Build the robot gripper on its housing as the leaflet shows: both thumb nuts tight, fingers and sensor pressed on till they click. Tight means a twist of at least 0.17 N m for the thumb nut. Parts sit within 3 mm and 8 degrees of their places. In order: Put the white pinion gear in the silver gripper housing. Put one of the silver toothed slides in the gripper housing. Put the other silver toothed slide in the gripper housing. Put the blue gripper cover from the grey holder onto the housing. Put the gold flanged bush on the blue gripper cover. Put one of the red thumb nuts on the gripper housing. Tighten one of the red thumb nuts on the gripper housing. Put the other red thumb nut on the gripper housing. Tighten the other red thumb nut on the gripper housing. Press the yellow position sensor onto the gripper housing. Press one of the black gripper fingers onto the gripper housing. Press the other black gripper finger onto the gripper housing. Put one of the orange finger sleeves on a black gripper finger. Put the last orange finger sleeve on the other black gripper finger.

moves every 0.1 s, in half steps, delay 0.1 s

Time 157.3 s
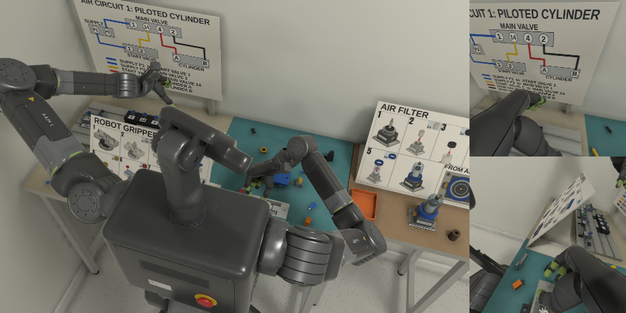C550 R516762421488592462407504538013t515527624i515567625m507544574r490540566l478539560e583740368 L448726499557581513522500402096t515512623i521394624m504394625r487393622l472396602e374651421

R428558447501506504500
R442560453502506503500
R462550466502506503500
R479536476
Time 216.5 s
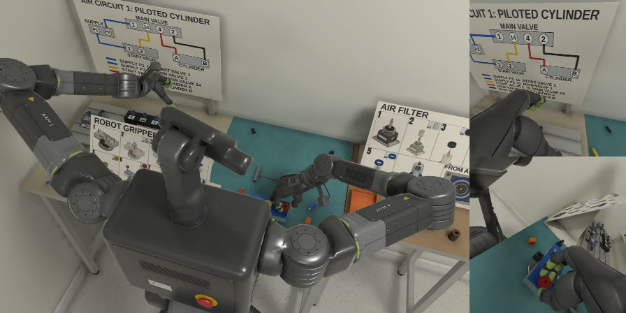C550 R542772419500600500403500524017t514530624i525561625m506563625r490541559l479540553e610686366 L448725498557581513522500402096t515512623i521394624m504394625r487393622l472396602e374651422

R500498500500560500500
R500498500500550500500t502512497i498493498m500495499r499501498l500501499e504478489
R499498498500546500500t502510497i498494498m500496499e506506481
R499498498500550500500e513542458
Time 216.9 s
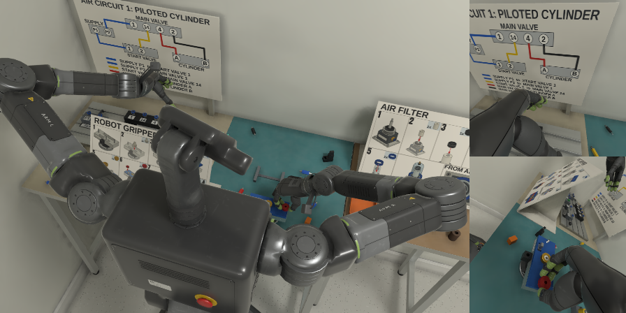C550 R541772419500600500418500558017t514530625i524561625m507562625r490542556l479541551e611683363 L448726499557581513522500402096t515512623i521394624m504394625r487393622l472396602e374651422

R499500498500560500500t504512497i499494498r500501499l500501499e512572446
R502500499500570500500t504512497e505586446
R502498499500578500500t504514496i499494498m500495498
R502498499499588498500t504515496i498493498
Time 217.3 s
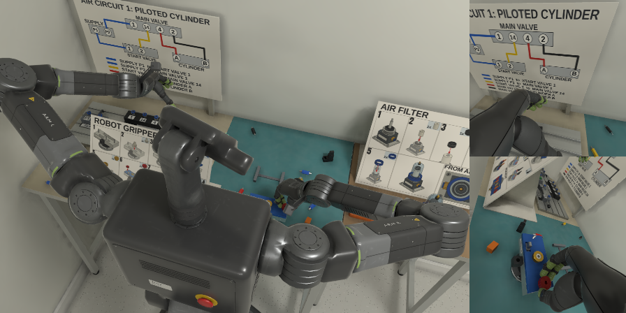C550 R541772419500600499453500588017t514530624i525561625m506563625r490543556l478542551e612697353 L448725498557581513522500402096t515512623i521394624m504394625r487393622l472396602e374651421

R500498500500600500500t504514496
R501498502502610499500m499494498
R501498502502616499500e453576570
R500498500499620498500e438572591
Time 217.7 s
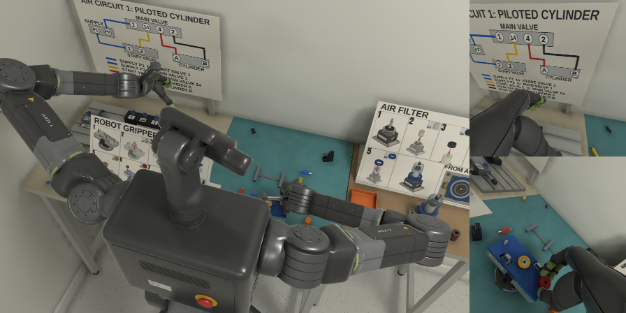C550 R541772420499600500524500597016t515530624i524561626m506562625r490543556l478542551e606711360 L448725498557581513522500402096t515512623i521394624m504394625r487393622l472396602e374651421

R500498500499620498500e428568594
R502498499498606497500
R500498500498588497500e446516578
R502498499498556497500e470478567
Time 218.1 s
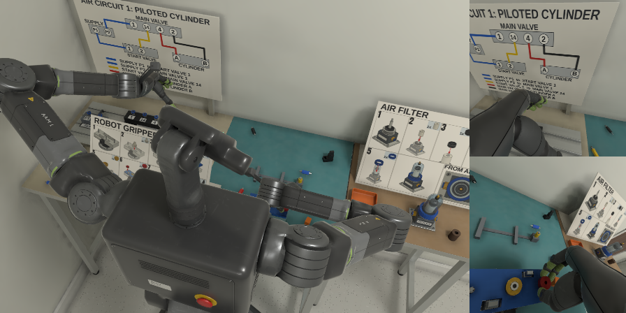C550 R541772420499600501584501555016t515530624i524561626m505562625r490543556l478542551e593722375 L448726499557581513522500402096t515512623i521394624m504394625r487393622l472396602e374651422

R502496499499526498500
hold
hold
Rt504513497m500496498
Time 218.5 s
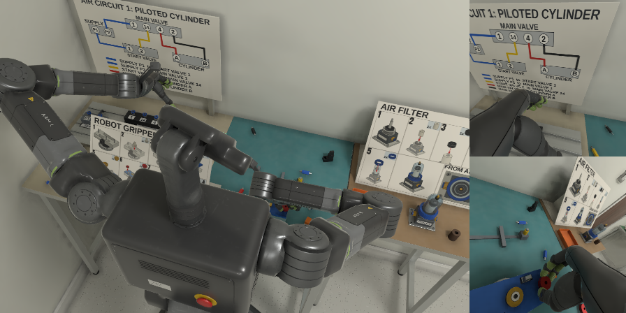C550 R541772420499600501589500545016t514530624i524561625m505562625r490543556l478542551e592719380 L448726499557581513522500402096t515512623i521394624m504394625r487393622l472396602e374651422

R502498499t501506499i499497499m500498499e500490507
Rt499500500i500501500m500501500e503484510
Rt500499500
Rt501499500i500502500m500502500
